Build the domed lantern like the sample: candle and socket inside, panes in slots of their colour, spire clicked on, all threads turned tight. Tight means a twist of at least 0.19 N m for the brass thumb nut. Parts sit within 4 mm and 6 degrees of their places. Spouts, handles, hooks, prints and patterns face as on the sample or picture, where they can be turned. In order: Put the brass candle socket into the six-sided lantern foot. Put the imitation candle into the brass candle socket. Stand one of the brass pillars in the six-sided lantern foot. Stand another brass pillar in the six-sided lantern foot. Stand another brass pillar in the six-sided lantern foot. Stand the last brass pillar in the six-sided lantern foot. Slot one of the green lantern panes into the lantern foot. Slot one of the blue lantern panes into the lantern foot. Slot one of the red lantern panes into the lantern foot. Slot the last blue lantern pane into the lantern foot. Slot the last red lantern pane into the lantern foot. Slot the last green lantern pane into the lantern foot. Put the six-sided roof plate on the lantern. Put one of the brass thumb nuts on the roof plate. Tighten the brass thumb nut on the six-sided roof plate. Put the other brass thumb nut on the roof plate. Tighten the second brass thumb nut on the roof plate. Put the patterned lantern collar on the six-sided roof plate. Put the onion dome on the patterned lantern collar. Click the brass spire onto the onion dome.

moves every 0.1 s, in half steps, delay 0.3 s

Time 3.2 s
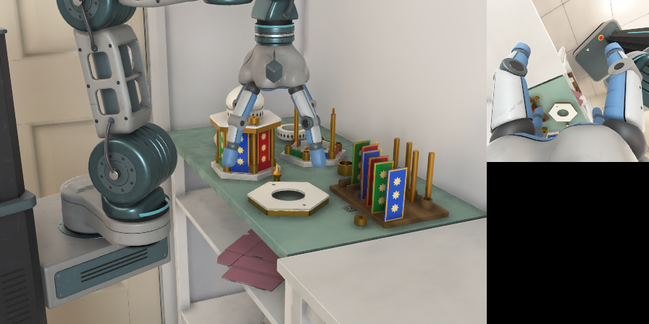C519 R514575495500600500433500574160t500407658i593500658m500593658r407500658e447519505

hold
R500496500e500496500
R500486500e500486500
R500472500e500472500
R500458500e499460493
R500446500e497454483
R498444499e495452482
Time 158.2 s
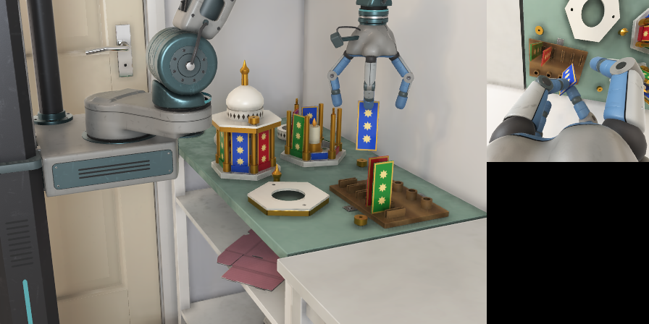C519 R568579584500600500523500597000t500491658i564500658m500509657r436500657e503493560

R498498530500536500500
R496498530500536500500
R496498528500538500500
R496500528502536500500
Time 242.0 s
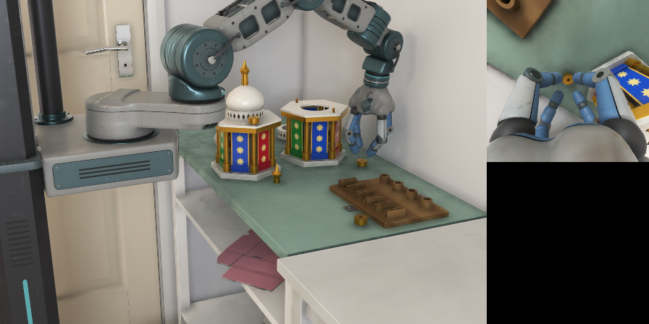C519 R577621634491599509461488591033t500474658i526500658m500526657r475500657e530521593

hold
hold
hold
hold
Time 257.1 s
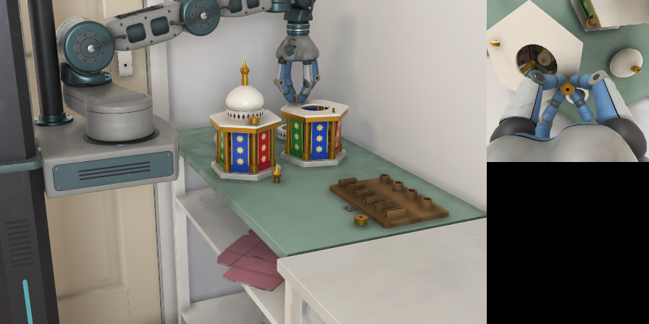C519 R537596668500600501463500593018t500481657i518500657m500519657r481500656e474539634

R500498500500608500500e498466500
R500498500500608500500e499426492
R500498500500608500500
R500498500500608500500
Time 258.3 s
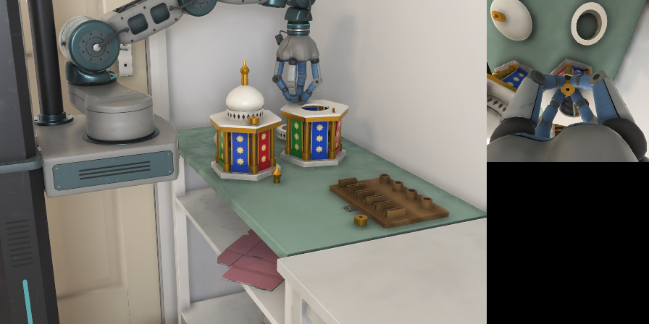C519 R537596668500600500591500458018t500481657i519500657m500519657r481500656e473528635

R498498500500554500500
R498498498500552500500
R498498498500552500500
R498498500500550500500
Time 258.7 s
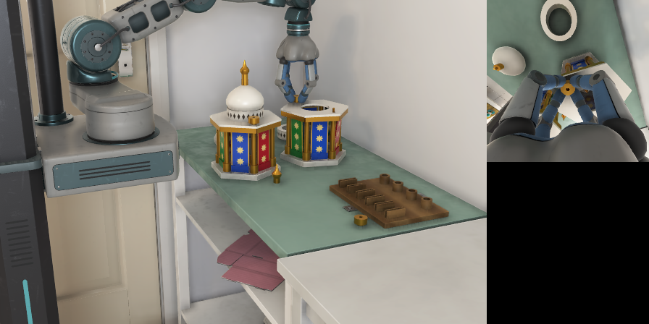C519 R537596668500600500552500415018t500481657i519500657m500519657r481500656e473526635

R498498500500532500500
Re500548502
hold
hold
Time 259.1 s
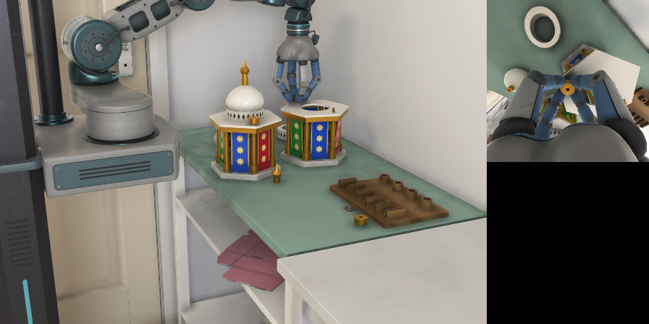C519 R537596668500600500518500402018t500481657i519500657m500519657r481500656e473525635

Rt500509496i487500493m500487493r513500494
Rt500501500i499500500m500501500r499500500
Rt500498500i502500500m500502500r498500500
Rt500496500i504500500m500504500r496500500
Rt500493500i506500500m500505500r494500500
Ri506500500m500506500
Rt500496500m500504500
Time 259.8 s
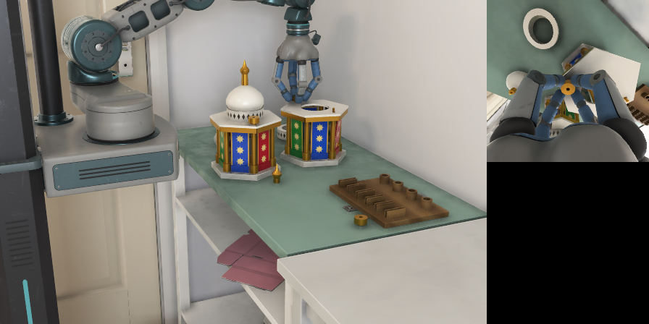C519 R537596668500600500517500401023t500479658i521500658m500522657r479500657e472525635

Ri502500500
R502500498500488500500
R502500498500468500500r500500501
R500500500500440500500
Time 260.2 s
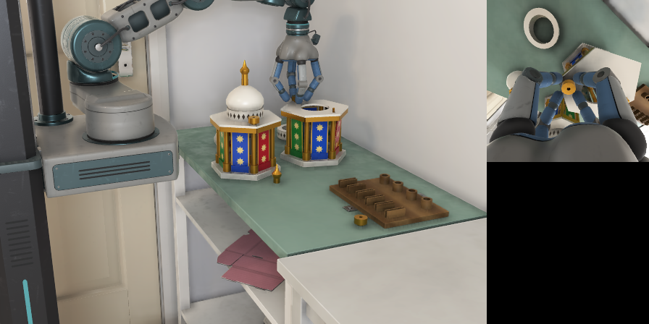C519 R537596668500600500517500401035t500473658i527500658m500527657r473500657e472525635

R500498500500414500500
R500498500500398500500e502502500
R500500500500392500500
R500500500500392500500e502504500
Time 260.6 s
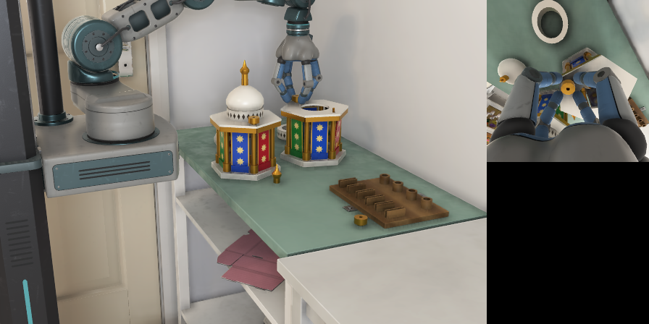C519 R537596668500600500547500412035t500473657i527500658m500527657r473500658e473525635

R500498500500392500500
R500500500500392500500
R500500500500392500500e502502500
R500500500500392500500
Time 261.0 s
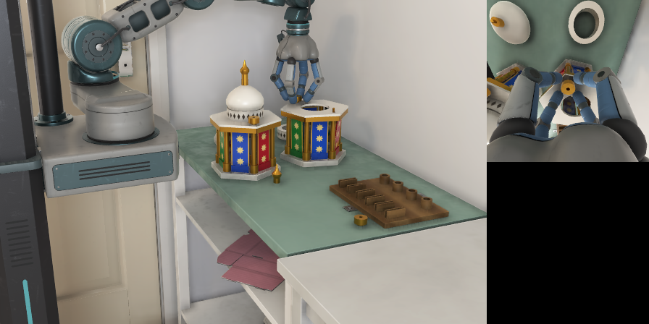C519 R537596668500600500596500471035t500473657i527500658m500527657r473500658e473525635

R500500500500392500500e502504500
R500498500500390500500
R500500500500390500500
R500500500500392500500
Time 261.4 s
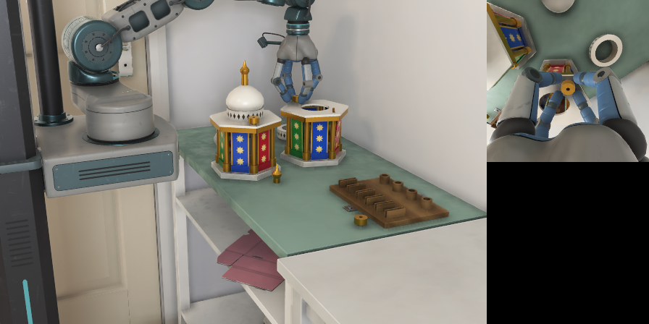C519 R537596668500600500588500548035t500473657i527500658m500527657r473500658e473525635

R500500500500392500500
R500500500500392500500
R500498498500392500500
R500498498500392500500
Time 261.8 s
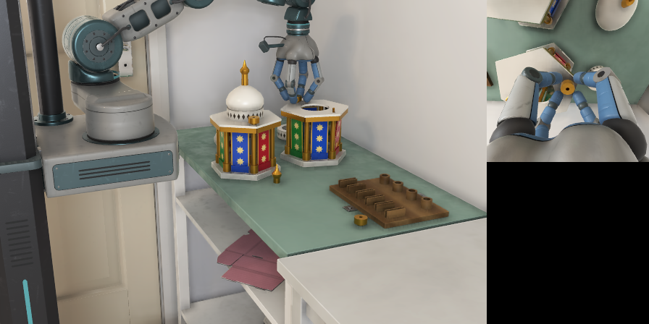C519 R537596668500600500527500596035t500473657i527500658m500527657r473500658e473524635

R500500500500392500500
R500500502500392500500
R500500500500392500500
R500500498500392500500
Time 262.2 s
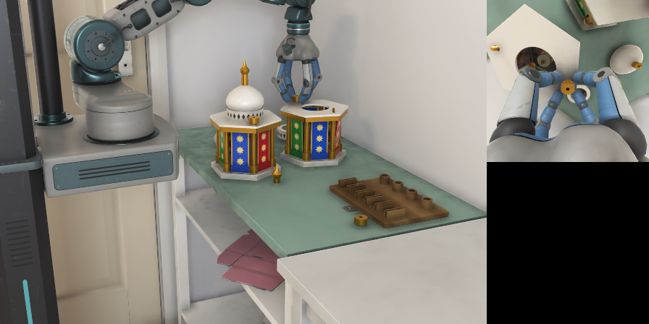C519 R537596668500600500450500587035t500473657i527500658m500527657r473500658e473522635

R500500498500392500500
R500500500500412500500
R500500500500446500500
R500498500500472500500
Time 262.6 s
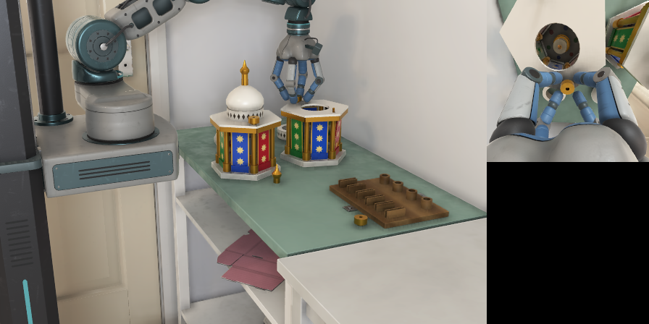C519 R537596668500600500403500525035t500473657i527500658m500527657r473500658e473521636

R500498500500482500500
R500500500500484500500
R500500500500482500500
R500500500502482500500
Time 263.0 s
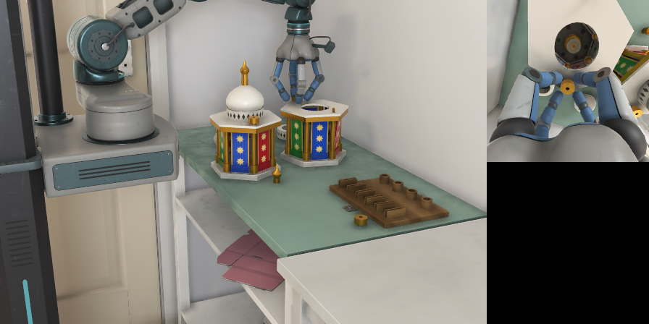C519 R537596668500600500401500487035t500473657i527500658m500527657r473500658e473520636

R500500500502482500500
R504498500500484500500
R504498502500482500500
R500500500500482500500
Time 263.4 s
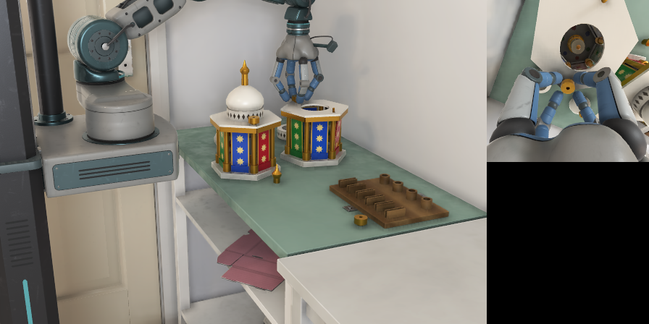C519 R537596668500600500403500475035t500473657i527500658m500527657r473500658e473520636

R496502498500482500500
R498500498500462498500
R500502498498426498500
R498504494498408498500
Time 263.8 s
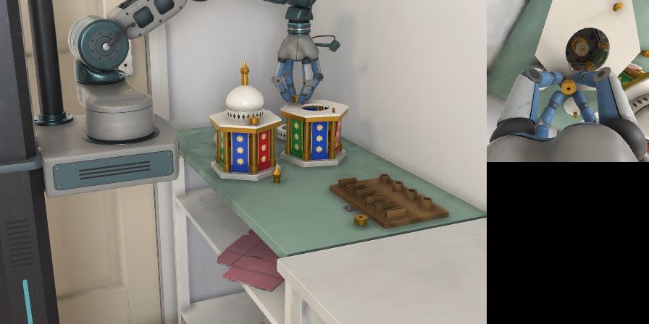C519 R537596668499600501407500462035t500473657i527500658m500527657r473500658e474520636

R501504492498424500500
R500500498500440502500
R500500500502446502500
R500500500502448502500
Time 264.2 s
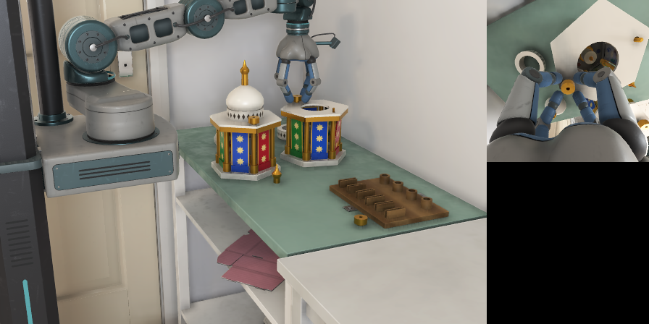C519 R537596668501600500436500423035t500473657i527500658m500527657r473500658e477540633

R500500498502448502500
R500500500500460502500
R502500500500480502500
hold
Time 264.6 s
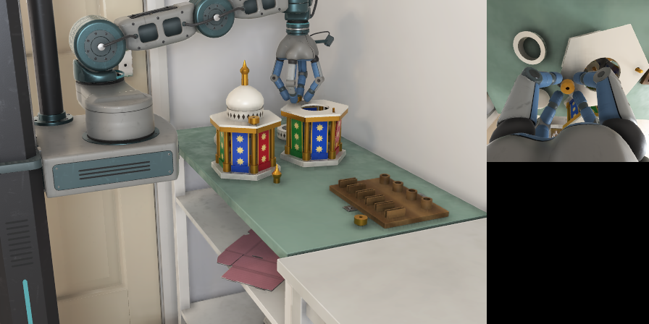C519 R537596668501600500471500404035t500473657i527500658m500527657r473500658e483540632

hold
hold
Rt500505500i495500500m500496500r506500500
hold
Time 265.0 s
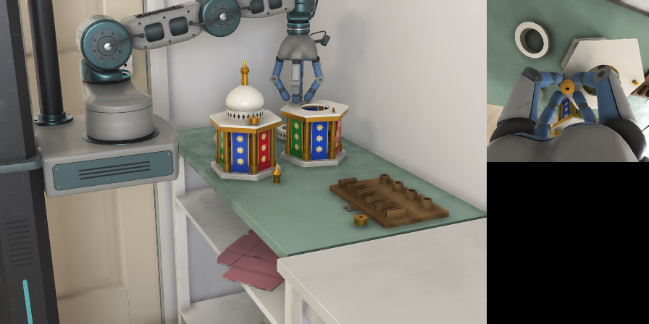C519 R537596668500600500485500401035t500473657i527500658m500527657r473500658e486539632

Rt500505500i495500500m500496500r506500500
Rt500505500i495500500m500496500r506500500
Rt500503500i495500500m500496500r501500499
Rt500499500i499500500m500496500
Rt500502499i497500499m500499500r504500498
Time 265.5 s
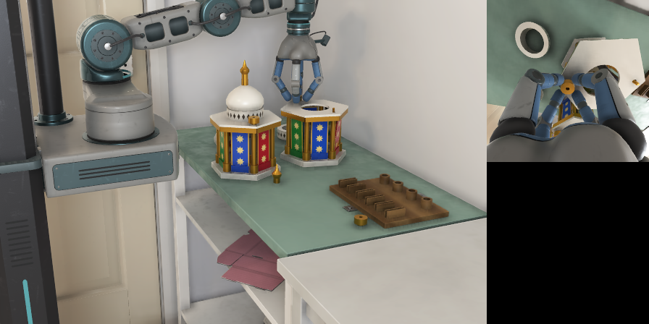C519 R537596668500600500485500401027t500477658i523500658m500524657r478500658e486539632

Rt500509496i488500494m500490495r515500494
Rt500515493i479500489m500482490r523500489
Rt500517491i475500486m500478487r526500486
R500498500500512498500r526500486
R500498500500532498500m500478488e498500502
R500498498500558500500t500516492i475500486r526500485
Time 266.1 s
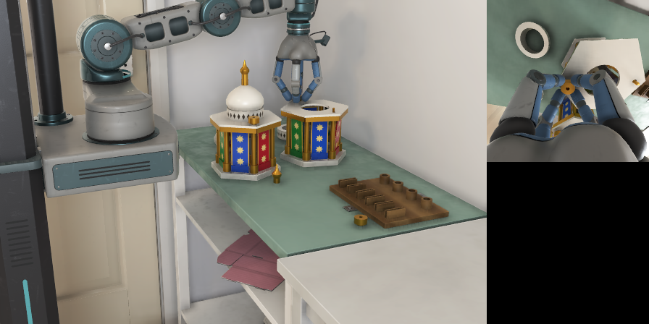C519 R537596668500600500485500401022t500480657i520500658m500520657r480500658e486539632

R500498498500586500500t500517491i473500484m500476486r527500484
R500498498500604500500r528500484
R500498500500608498500
R500498500500608498500
